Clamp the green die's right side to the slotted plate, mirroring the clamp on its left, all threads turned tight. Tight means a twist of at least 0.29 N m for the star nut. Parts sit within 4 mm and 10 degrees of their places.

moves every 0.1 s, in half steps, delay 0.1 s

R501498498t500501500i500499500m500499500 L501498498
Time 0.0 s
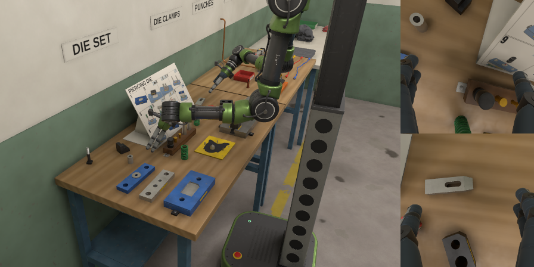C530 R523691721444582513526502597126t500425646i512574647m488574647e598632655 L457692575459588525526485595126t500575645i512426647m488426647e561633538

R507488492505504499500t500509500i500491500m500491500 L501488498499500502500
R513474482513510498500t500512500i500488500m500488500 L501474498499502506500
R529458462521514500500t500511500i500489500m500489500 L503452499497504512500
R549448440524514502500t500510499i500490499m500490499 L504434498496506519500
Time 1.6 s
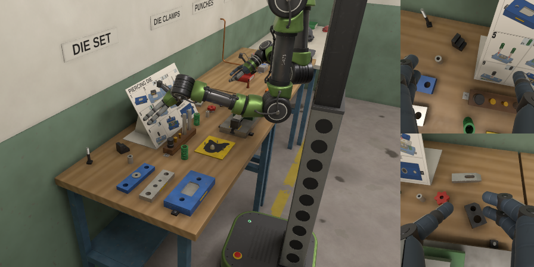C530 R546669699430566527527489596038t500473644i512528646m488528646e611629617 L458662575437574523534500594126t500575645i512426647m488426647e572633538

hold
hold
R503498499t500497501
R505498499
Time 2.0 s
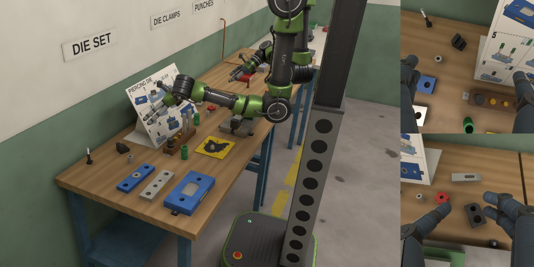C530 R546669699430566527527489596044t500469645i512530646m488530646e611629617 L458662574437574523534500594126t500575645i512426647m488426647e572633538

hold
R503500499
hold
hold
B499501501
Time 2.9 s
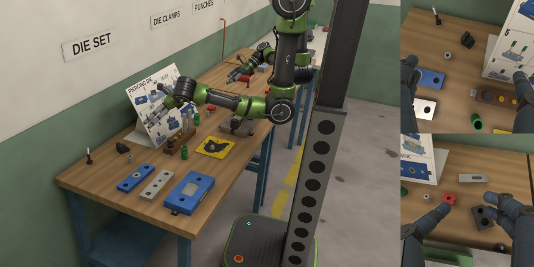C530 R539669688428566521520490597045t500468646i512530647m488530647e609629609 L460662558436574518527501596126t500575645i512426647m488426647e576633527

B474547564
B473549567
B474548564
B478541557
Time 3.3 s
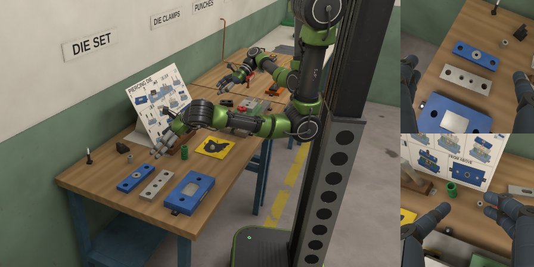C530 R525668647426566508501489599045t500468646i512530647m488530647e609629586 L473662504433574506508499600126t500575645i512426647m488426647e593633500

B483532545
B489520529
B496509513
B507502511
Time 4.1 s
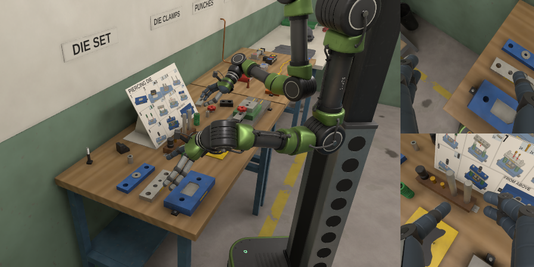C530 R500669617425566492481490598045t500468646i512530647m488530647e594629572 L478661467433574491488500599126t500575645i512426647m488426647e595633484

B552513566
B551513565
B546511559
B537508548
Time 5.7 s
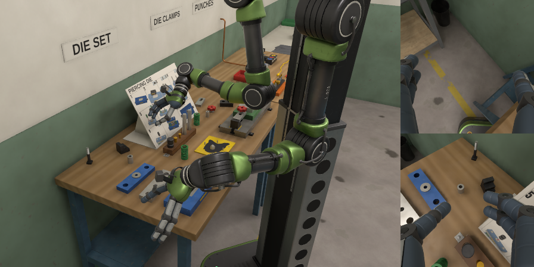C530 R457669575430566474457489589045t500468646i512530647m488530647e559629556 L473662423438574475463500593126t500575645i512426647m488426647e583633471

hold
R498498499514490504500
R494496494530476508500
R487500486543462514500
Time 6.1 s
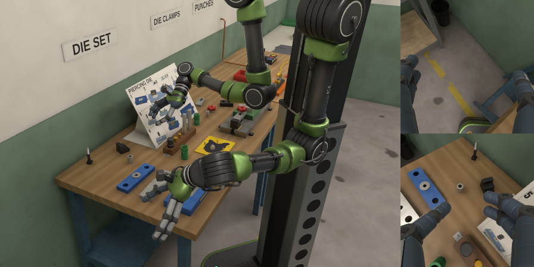C530 R456668575430567475452482586045t500468646i512530647m488530647e559629557 L473662423438574475463500593126t500575645i512426647m488426647e583633471

R478508478551452516500
R466520471553444512500
R455528462553440508500
R446534457551438504500
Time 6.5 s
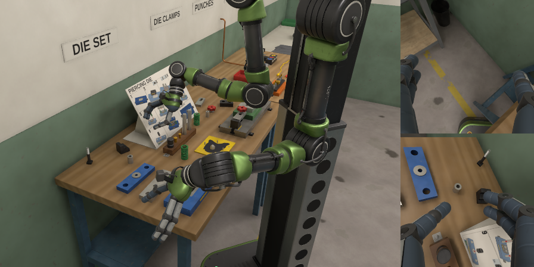C530 R451672570433570474431454556045t500468646i512530647m488530647e557631564 L473662423438574475463500593126t500575645i512426647m488426647e583633471

R441538454550438502500
R437536456551438500500
R435532460552438498500
R433524463552438498500
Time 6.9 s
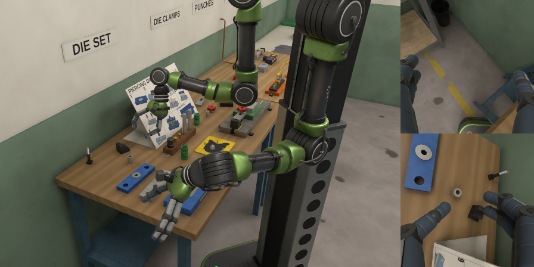C530 R440679562443578473418443510045t500468646i512530647m488530647e543633570 L473662423438574475463500593126t500575645i512426647m488426647e583633471

R432516470551438500500
R428506476552438503500
R422498482553440505500
R417488488553440505500
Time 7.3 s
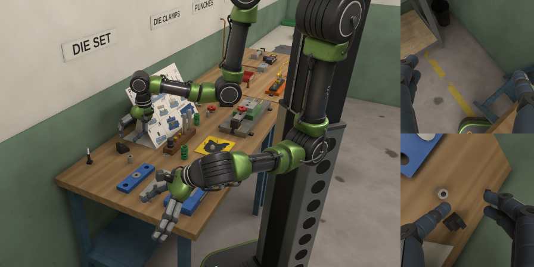C530 R427681557451585479425447461045t500468646i512530647m488530647e526632570 L473662423438574475463500593126t500575645i512426647m488426647e583633472

R412482492550438506500
R405474496548436505500
R402470501546434501500
R399466503541432496500
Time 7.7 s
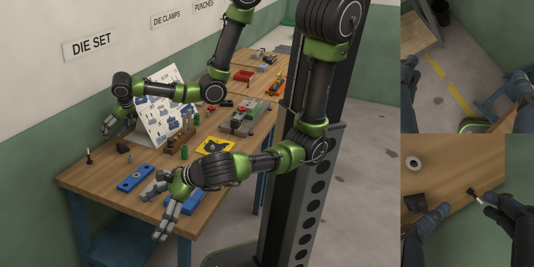C530 R410677556456589487449464422045t500468646i512530647m488530647e510629566 L473662423438574475463500593126t500575645i512426647m488426647e583633472

R400468504538430490500
R409474505534430481500
R419480504530432473500
R435488504526436464500
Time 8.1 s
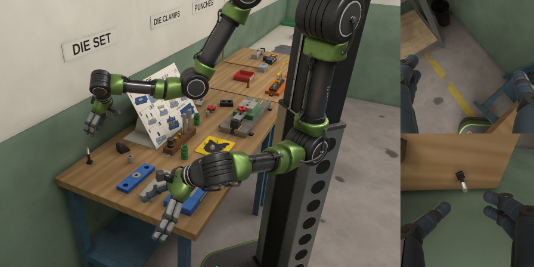C530 R393673557470595491486486402045t500468646i512530647m488530647e492621562 L473662423438574475463500593126t500575645i512426647m488426647e583633472

R450494503524440459500
R469502501521452461500
R484504500516464468500
R496504500509480480500
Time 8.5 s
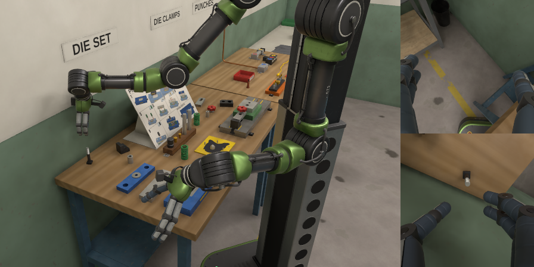C530 R386674557496600498516499401045t500468646i512530647m488530647e476609558 L473662423438574475463500593126t500575645i512426647m488426647e583633472

hold
hold
R504498500500500500500
hold
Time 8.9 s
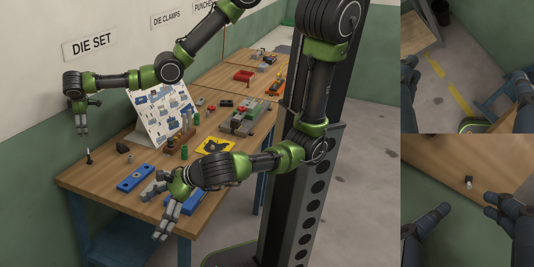C530 R386674557500600500520500402045t500468646i512530647m488530647e474607557 L473662423438574475463500593126t500575645i512426647m488426647e583633472

hold
R503508499e497506498 L502510501e497510498
R503524499e497524498 L502526501e497528498
R503544499e497540498 L502544501e498544499
R502554501e496548500 L503554499e498552499
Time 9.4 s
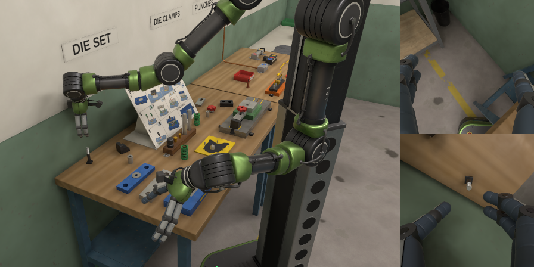C530 R386677557500600500520500402045t500468646i512530647m488530647e474610557 L473665423438574475463500593126t500575645i512426647m488426647e583637472

R502558501e496548500 L503558499e498552499
R502552501e496548500 L503554499e498552499
R502538501e498548499 L502540501e497550498
hold
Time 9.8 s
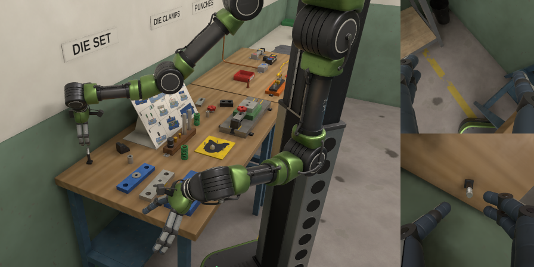C530 R386687557500600500520500402045t500468646i512530647m488530647e474619557 L473675423438574475463500593126t500575645i512426647m488426647e583646472

hold
hold
R504500500
hold
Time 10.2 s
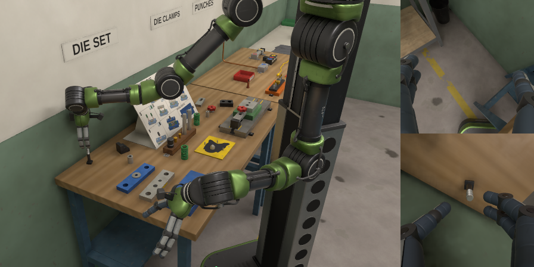C530 R386688557500600500520500402045t500468646i512530647m488530647e474621557 L473676423438574475463500593126t500575645i512426647m488426647e583648472

hold
R502520501t500505500i500495500m500495500
R503540502
R502556504t500505500i500495500m500495500
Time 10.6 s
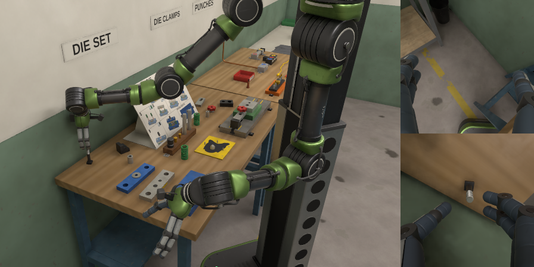C530 R386692557500600500520500402039t500471646i512527647m488527647e473621557 L473676423438574475463500593126t500575645i512426647m488426647e583648472

R502558504t500505500i500495500m500495500
R502554501t500505500i500495500m500495500
R504546500t500503500i500498500m500498500
R503530499t500506498i500496499m500496499
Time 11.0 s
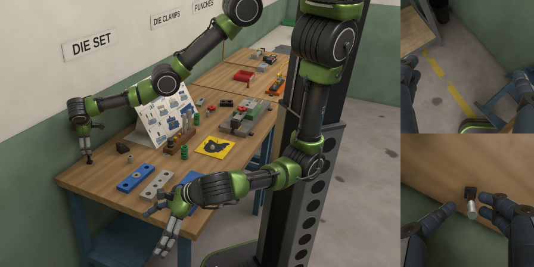C530 R386702557501600500520500402028t500477646i512522646m488522646e469617557 L473676423438574475463500593126t500575645i512426647m488426647e583648472

Rt500505500i500495500m500495500
R502502501
Rt500503501i500496501m500496501
Rt500504500i500496500m500496500
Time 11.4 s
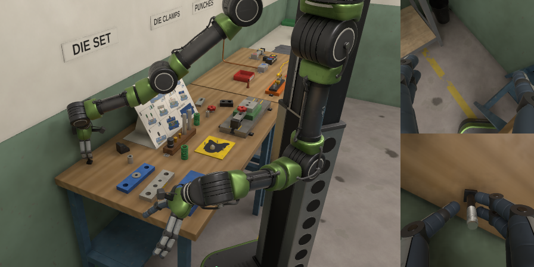C530 R386704557500600500520500402019t500482645i512518647m488518647e468615556 L473676423438574475463500593126t500575645i512426647m488426647e583648472

Rt500505500i500495500m500495500
Rt500505500i500495500m500495500
Rt500505500i500495500m500495500
Rt500505500i500495500m500495500
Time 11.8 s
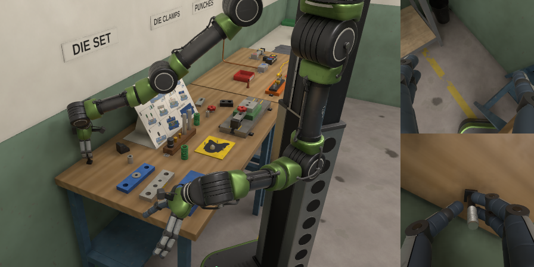C530 R386704557500600500520500402008t500487646i512513647m488513647e468615556 L473676423438574475463500593126t500575645i512426647m488426647e583648472

Rt500505500i500494500m500495500
Rt500505500i500495500m500495500
Rt500500499i500499500m500494500
Rt500503499i500497499m500498499
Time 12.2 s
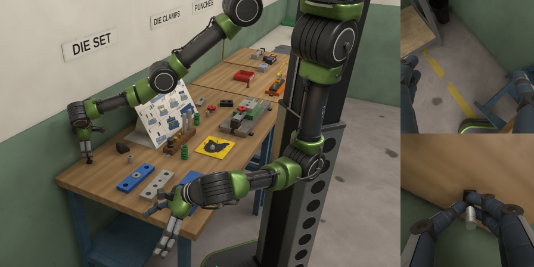C530 R386704557500600500520500402001t500490646i512509647m488509648e468615556 L473676423438574475463500593126t500575645i512426647m488426647e583648472

Rt500506497i500495497m500496497
Rt500509497i500494497m500495497
Rt500507497i500495498m500496498
R504496500m500495498
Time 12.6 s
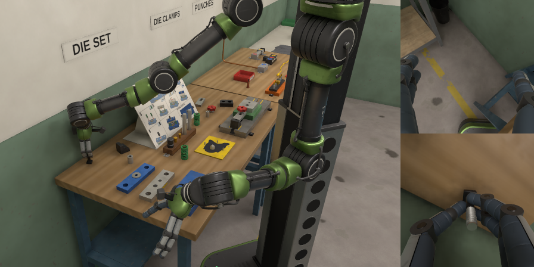C530 R386704558500600500520500402000t500492645i512508646m488508646e468615556 L473676423438574475463500593126t500575645i512426647m488426647e583648472

hold
Ri500495498
R503496499
Rt500506497
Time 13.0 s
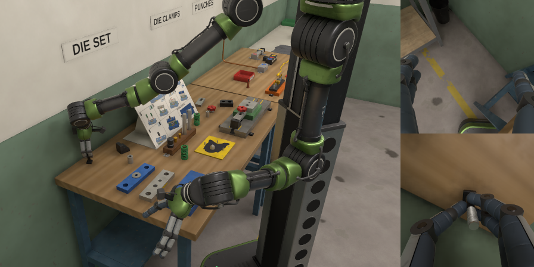C530 R386704557500600500520500402000t500492645i512508647m488508646e468616556 L473676423438574475463500593126t500575645i512426647m488426647e583648472

hold
R505482499502502501500t500507497i500494498
R509458493501508503500m500494498
R524436475500514504500
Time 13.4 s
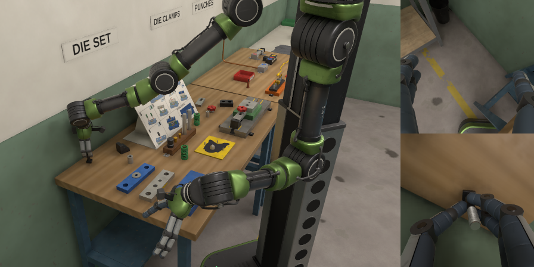C530 R386701557500600500518500402000t500492645i512508647m488508646e470618556 L473676423438574475463500593126t500575645i512426647m488426647e583648472

R546420448499516509500
R570414425502510513500t500507497i500494497m500494497
R584414412503502515500t500508497
R594414411502496517500
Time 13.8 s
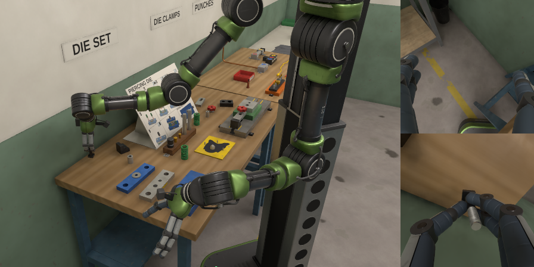C530 R396687546493600501511502401000t500493645i512507646m488508646e485630554 L473676423438574475463500593126t500575645i512426647m488426647e583648472

R599414414499490518500t500507497
R598414423499488518500
R596414431497486517500
R583426445498490515500
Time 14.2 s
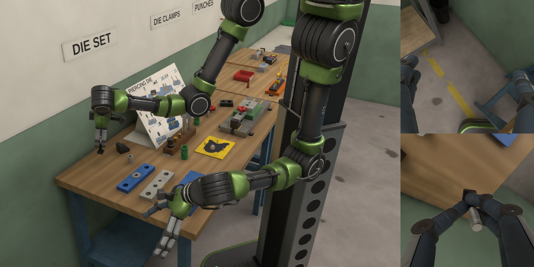C530 R413672532481598500518503402000t500493645i512506645m488509646e501638552 L473676423438574475463500593126t500575645i512426647m488426647e583648472

R569444457497494512500
R547466472497498510500
hold
hold
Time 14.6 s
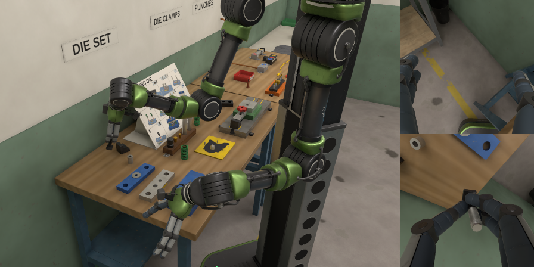C530 R422664525474597498520503402000t500493644i512506645m488509646e508641552 L473676423438574475463500593126t500575645i512426647m488426647e583648472

hold
hold
R502498501
hold
B499501494
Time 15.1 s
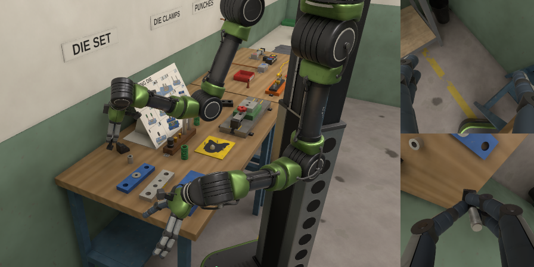C530 R422664525475597497520503402000t500493644i512506645m488509646e508641552 L473676423438574475463500593126t500575645i512426647m488426647e583648472

B496502483
B492504470
B489506459
B487507449
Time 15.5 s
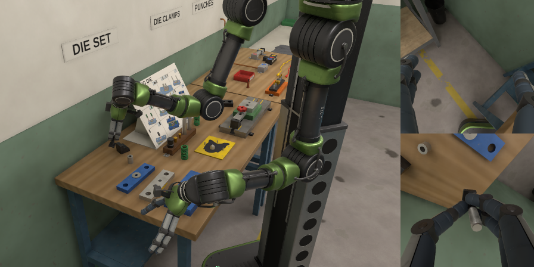C530 R424665535475597499514503401000t500493644i512506645m488509646e514641557 L469677429436574479469500595126t500575645i512426647m488426647e582648471

B485508440
B483509433
B482510428
B481511424
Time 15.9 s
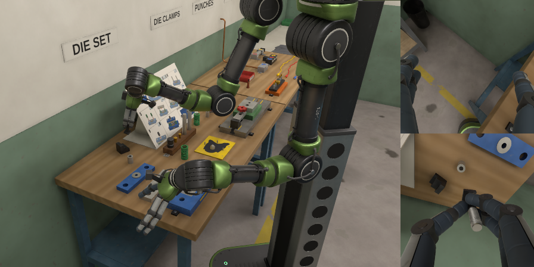C530 R436664562475597504495503400000t500493644i512506645m488509646e529641568 L461676450434574491487500599126t500575645i512426647m488426647e579648470

B481511422
B481511422
B481511425
B482510429
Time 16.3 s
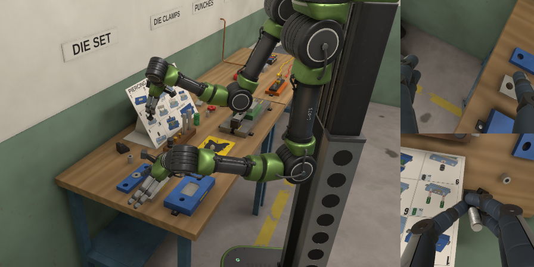C530 R458664592476597509472502404000t500493644i512506645m488509646e549641576 L455676477433574507510500599126t500575645i512426647m488426647e575648469

B484509435
R501498498 B486508443
B488507453
B491505464
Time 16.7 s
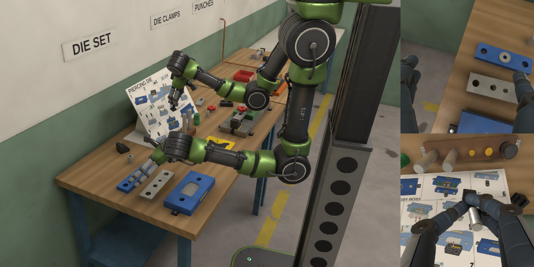C530 R479664611478597514455502411000t500493644i512506645m488509646e565641579 L456676499436574519529500596126t500575645i512426647m488426647e572648469

B494503475
B497501487
hold
hold
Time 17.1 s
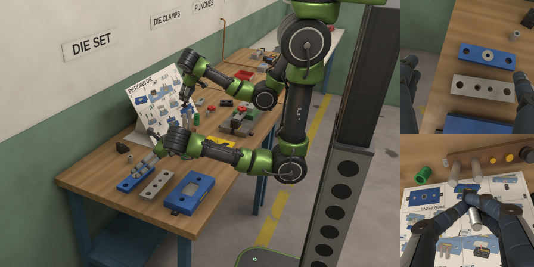C530 R487664617479597515449503414000t500493644i512506645m488509646e569641579 L457676507437574523535500594126t500575645i512426647m488426647e571648469

hold
hold
hold
R505494515511510509500
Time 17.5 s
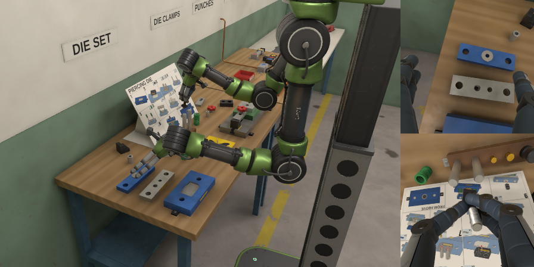C530 R487664617479597515449503414000t500493644i512506645m488509646e570641579 L457677507437574523535500594126t500575645i512426647m488426647e571648469

R507494536519524518500
R510504573524540526500
R515518606522552529500
R522530629516560528500
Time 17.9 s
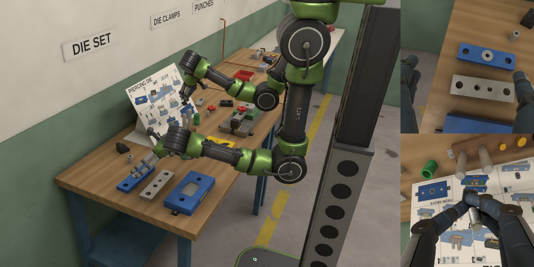C530 R488664625473592529435505424000t500493644i512506645m488509646e572642580 L457676507437574523535500594126t500575645i512426647m488426647e571648469

R529538637509564528500
R536540640502566529500
R542540638497566529500
R547536634494568529500
